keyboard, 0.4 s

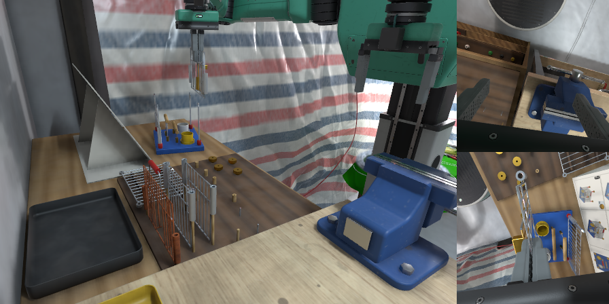R -87 76 880, -1 100 0, -94 0 -34, 2. L 313 104 569, 0 100 0, 59 0 -81, 110. Base. Camera 387, 1 39 92, 100 -2 0

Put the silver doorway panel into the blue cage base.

R> a16 r14 w86 e3 x2
